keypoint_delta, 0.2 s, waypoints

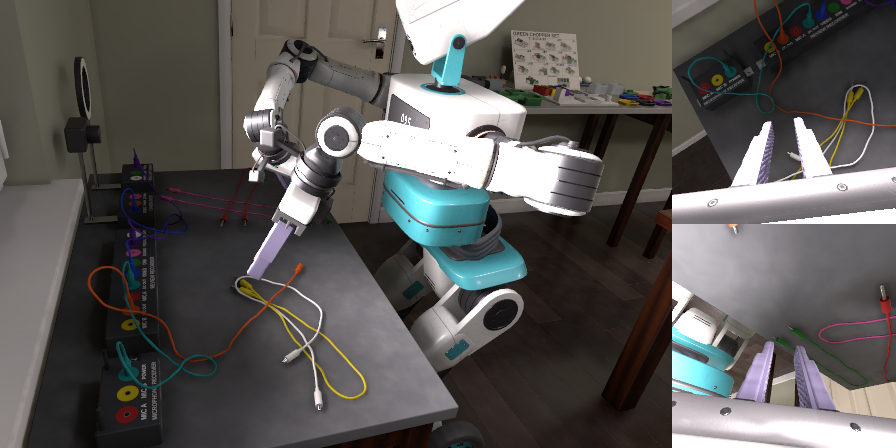R -35 530 1110, 32 81 48, -83 0 56, 30. L -81 450 679, -42 91 5, 12 0 99, 30. Base. Camera 1370, 4 47 88, 100 -9 0

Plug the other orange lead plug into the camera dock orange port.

R500500500499499500499500500 L500500500 B500500501
